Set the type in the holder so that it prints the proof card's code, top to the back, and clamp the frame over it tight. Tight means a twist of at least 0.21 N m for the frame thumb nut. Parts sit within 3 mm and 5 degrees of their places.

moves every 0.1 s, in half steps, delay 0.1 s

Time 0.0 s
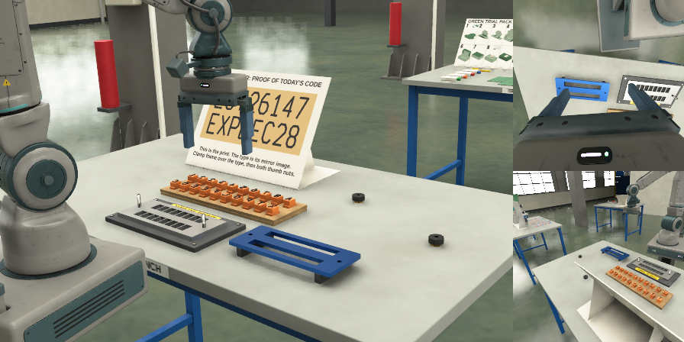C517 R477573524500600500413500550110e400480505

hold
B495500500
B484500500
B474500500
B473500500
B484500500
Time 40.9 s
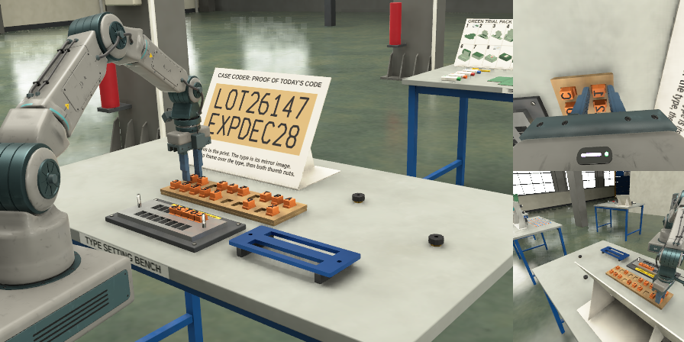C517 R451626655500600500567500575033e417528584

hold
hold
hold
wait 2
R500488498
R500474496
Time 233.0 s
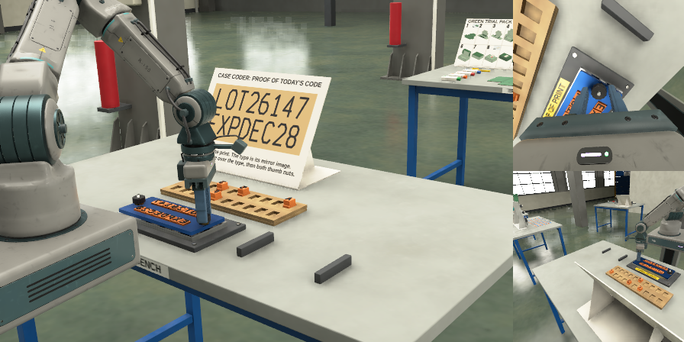C517 R464622569500600500506500400037e404502586

R500500500498394500500
R500500500498394500500
R502500500498394500500e519478481
R500500498498394500500
R500500500498394500500
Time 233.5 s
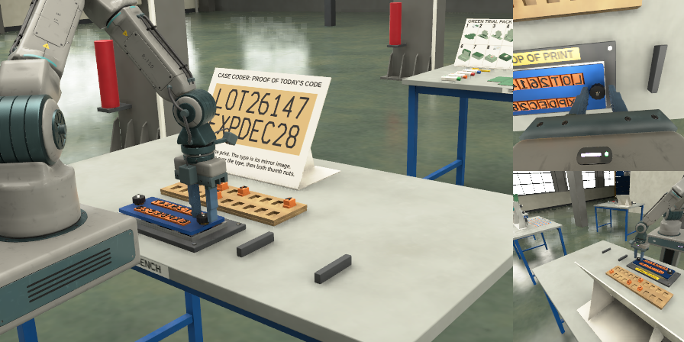C517 R464622569500600500586500449037e410496581

R500500500498394500500e525478479
R500500500498394500500
R498500500498394502500
R500500498498402502500e525482477
R502498498500438500500
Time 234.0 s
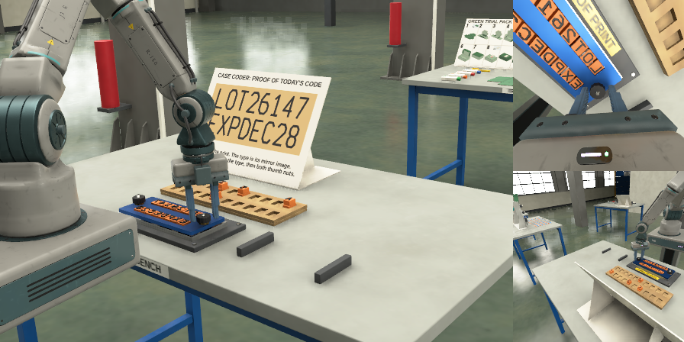C517 R464622569500600500594500535037e415491576

R500500500500476500500
hold
R500500500
R500500500500502500463
hold
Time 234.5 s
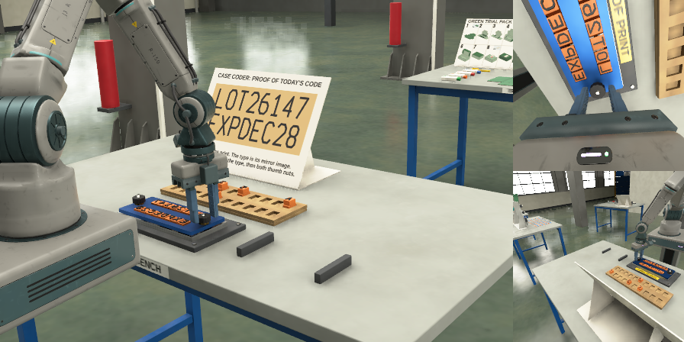C517 R464622569500600500580500559037e417489574

hold
hold
R502500502502508500500
R502500502502544500500
R502498502502584500500
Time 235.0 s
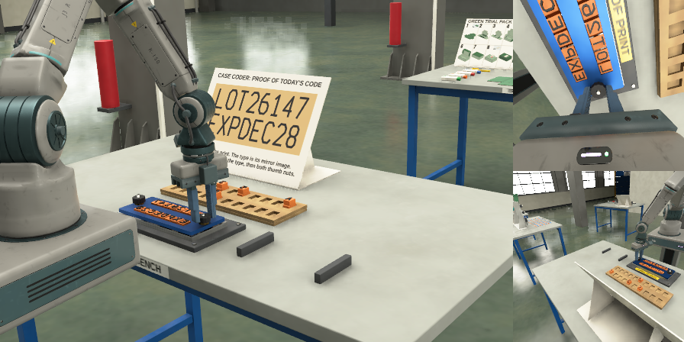C517 R464622569500600500587500549028e416490574

R502498502502604498500e469522527
R504498502502608498500
R504498502502608498500
R504498502502608498500
R504498504502608498500e471524521
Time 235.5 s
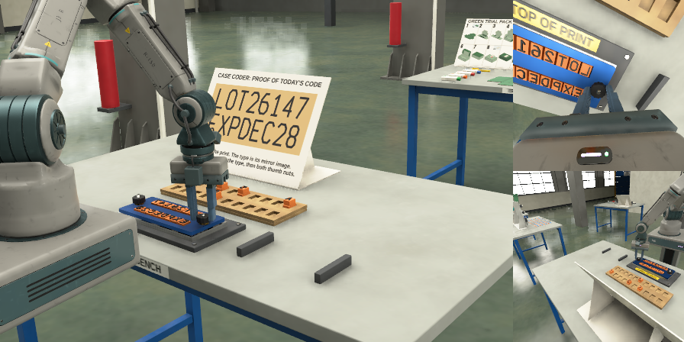C517 R464622569499600499590501457028e410496581

R506498504504610498500
R506496504504610496500
R506496502502608496500e477522519
R506496502502608498500
R506496502502602498500
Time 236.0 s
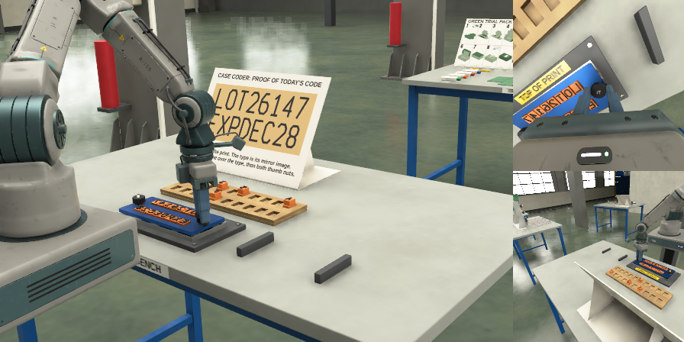C517 R463622569499600499514499401028e404502586

R506496502502566496500e486514506
R506496502502528496500
hold
hold
R506496500502502498514
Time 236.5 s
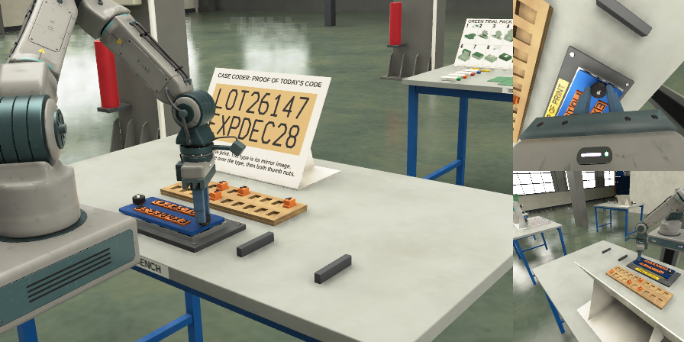C517 R463622569499600499486499401028e402504587

R506496500502502498509
R504498500
hold
hold
hold
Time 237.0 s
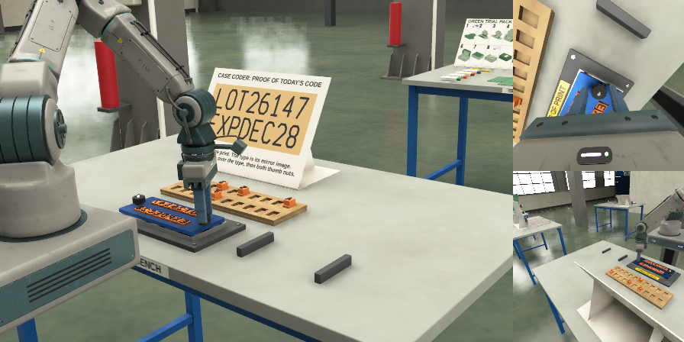C517 R465622569500600500485500401037e403504587

R500500500500494500500
R500500500500456500500
R500500500498416500500e512484490
R500500498498398500500
R500500500498396500500
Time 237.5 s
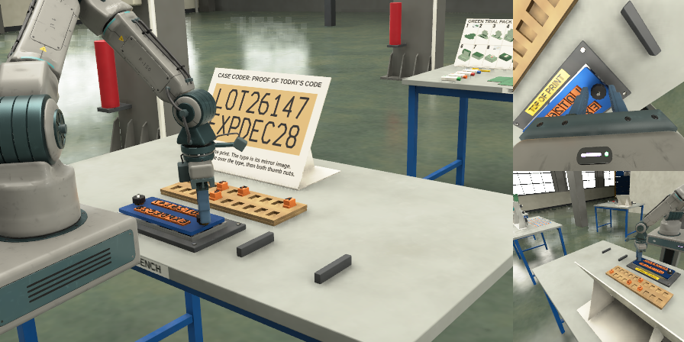C517 R464622569500600500525500403037e404502586

R500500500498394500500e517480483
R500500500498394500500
R500500498498394500500
R500500500498394500500
R500500498498394502500e523480481
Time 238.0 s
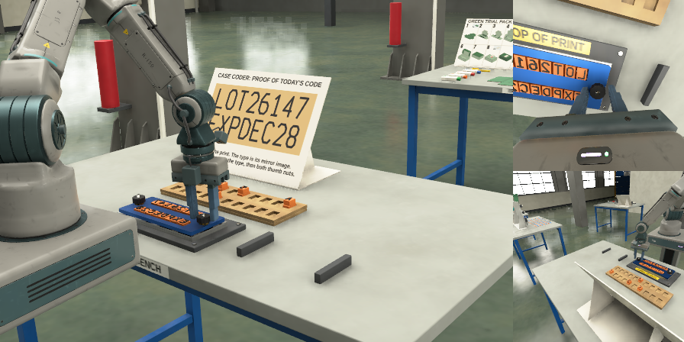C517 R464622569500600500594500467037e409496581

R500500500498394502500
R500500500498394500500
R500500500500402500500
R500498498500438500500
R500498500500476500500
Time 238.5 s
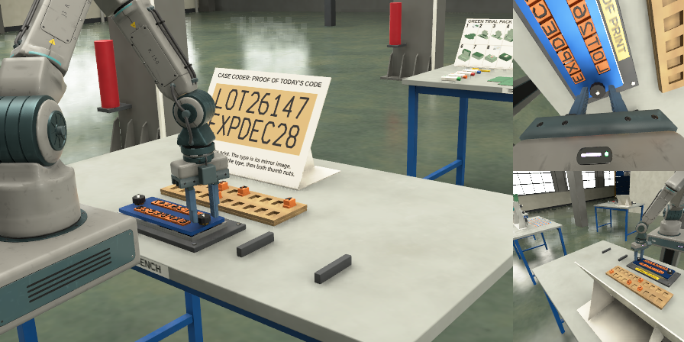C517 R464622569500600500582500558037e417489573

hold
R500500500
R502500498500502500463
hold
R502500502
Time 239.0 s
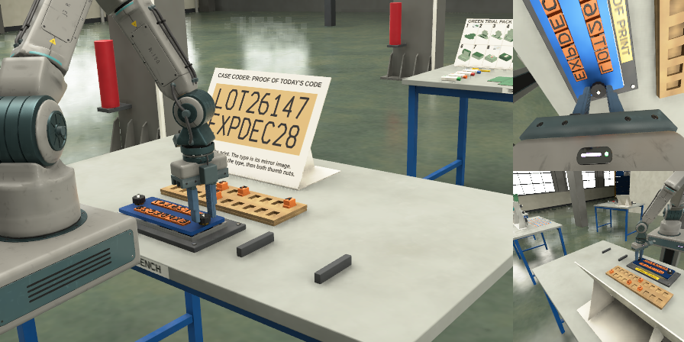C517 R464622569500600500581500559028e417489573

R502500502500500500500
R502500502500508500500
R502500502500544500500
R502500502502584500500e473522525
R502500502502604500500
R502500502502608498500
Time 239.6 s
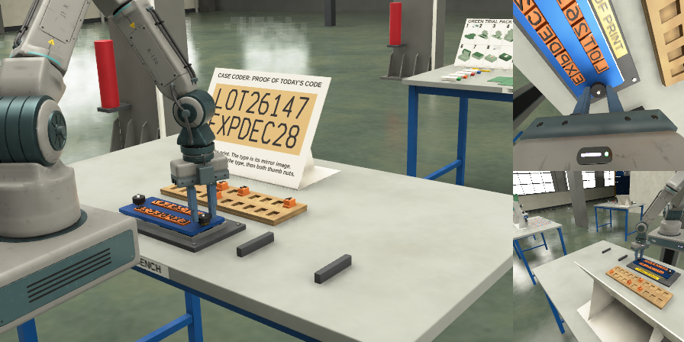C517 R464622569500600500594500533028e415491576

R504500504502610498500
R504498504502610498500
R504498504502610498500e475526525
R506498504504610498500
R506498504504610498500
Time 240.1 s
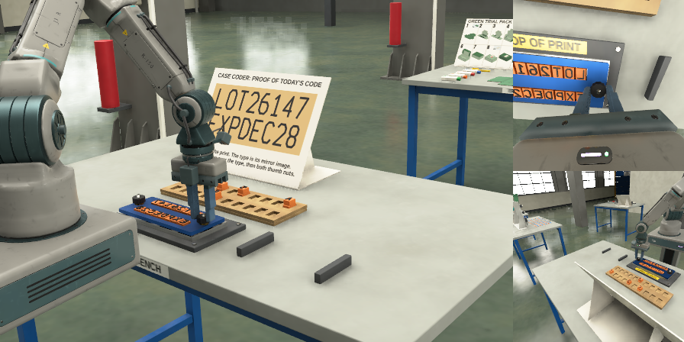C517 R464622568499600499574500433028e407499583

R506498504504610498500e477524517
R506498502504610498500
R508498502504604498500
R508498502502568498500
hold
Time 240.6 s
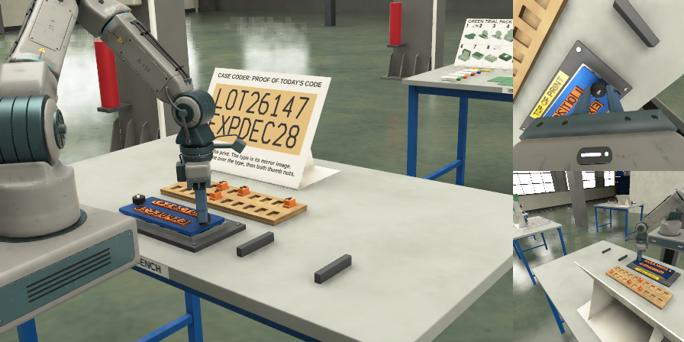C517 R463622569499600499497499400028e403503587

hold
hold
R508498500502506496514
R508498500502504496509
hold
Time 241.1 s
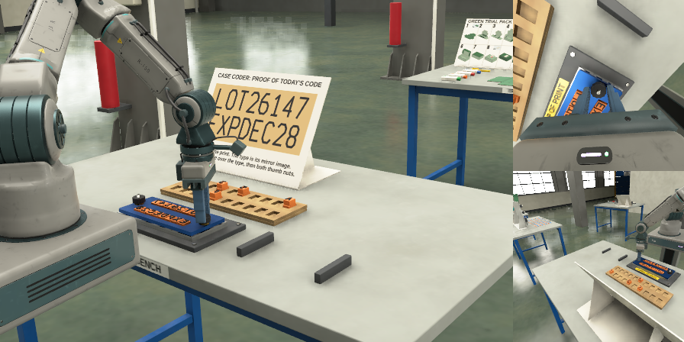C517 R464622569500600500485500401042e403503587

hold
R498500502498478500500
R500500500498436500500e506492496
R500500500498406500500
R500500498498396500500
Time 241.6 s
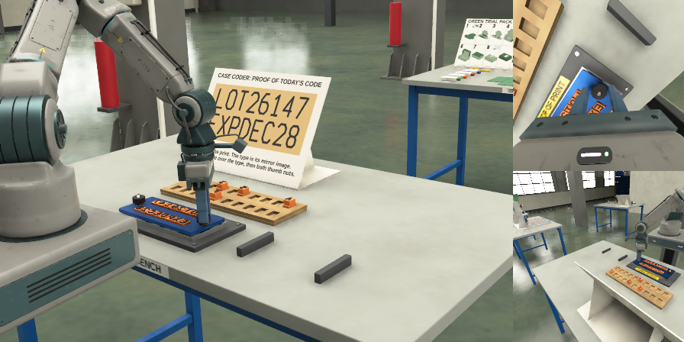C517 R465622569500600500506500400037e403503586

R500500500498394500500
R500500500498394500500e519480483
R500500500498394502500
R500500498498394502500
R502500500498394500500
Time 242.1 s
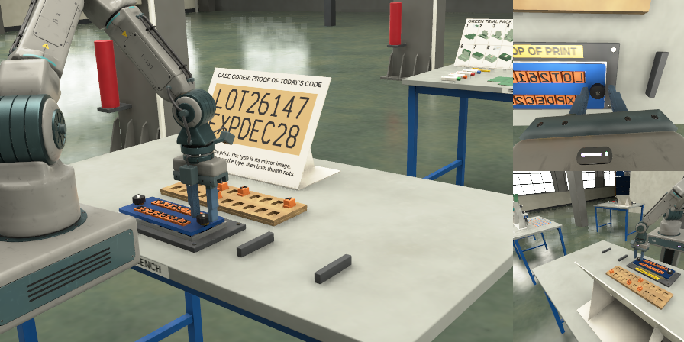C517 R464622569500600500586500449037e408497582

R500500498498394500500e521478477
R498500500498394500500
R498500500498394500500
R500500500500418500500e521484481
R502500500500460502500
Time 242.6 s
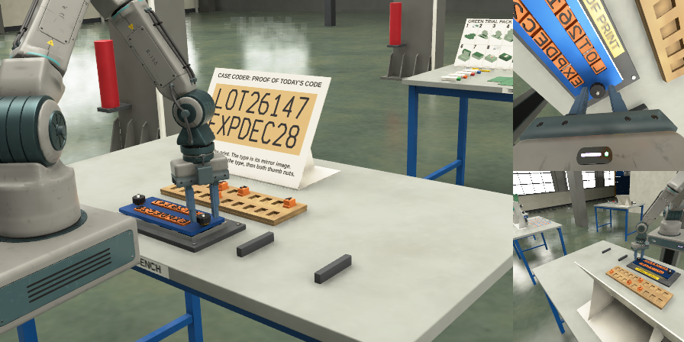C517 R464622569501600500590500544037e415491575

R500500500
hold
R500498498500500500500
hold
R500500500500500500463
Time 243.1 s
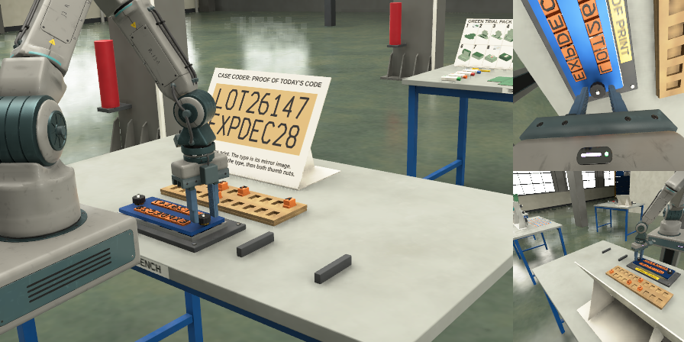C517 R464622569500600500581500559037e416490574

hold
hold
hold
R502500502500524498500
R502500502502566498500
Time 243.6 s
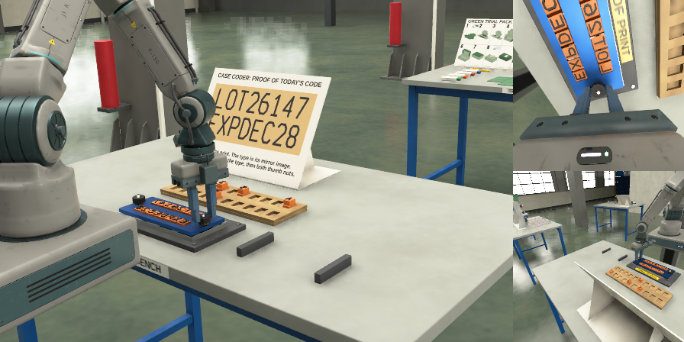C517 R464622569500600500581501558028e416490575

R502500502502596498500
R502500502502608498500
R504500504504610498500
R504498504504612498500e473526525
R504498504502612498500
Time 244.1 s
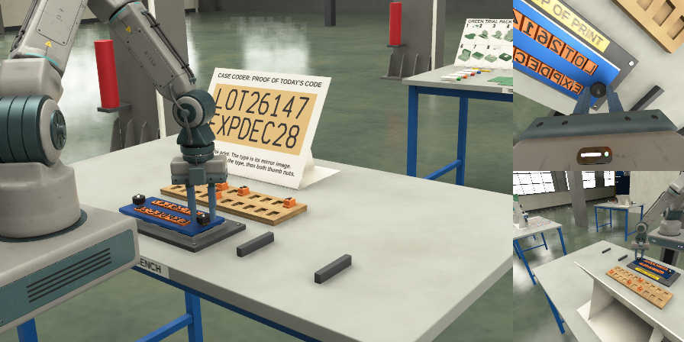C517 R464622568499600500597501476028e409496581

R506498504502612498500
R504498500502610498500
R502498498502610498500e475524519
R500500498502610498500
R500500500500610498500
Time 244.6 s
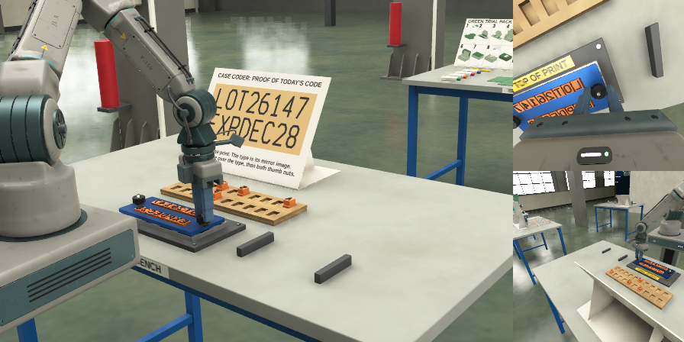C517 R464622569499600501542501409029e405500585

R500500500500588500500e482520515
R500500500500546500500
hold
hold
R500500502502502500515
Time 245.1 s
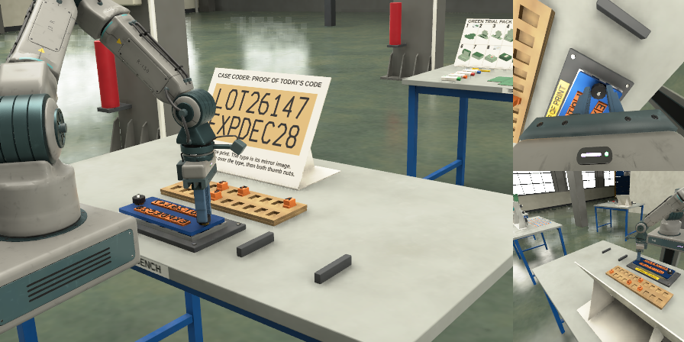C517 R464622569500600500485500401028e402504588

R500500502502502500508
hold
hold
hold
hold
R500488498
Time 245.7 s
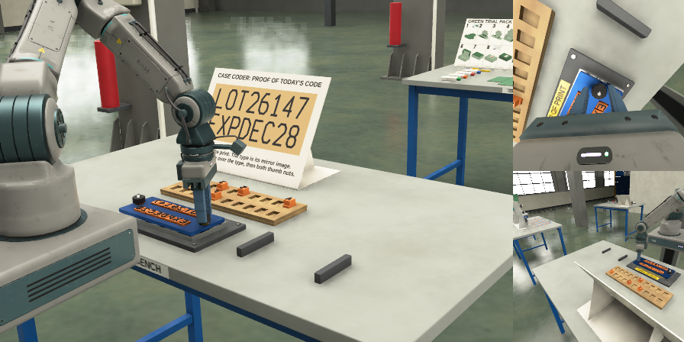C517 R464622569500600500484500401036e402504587

R500472498
R498446498
R494424496500500500540
R490406490500500500540e441466466
R485400484498500500540e420498487
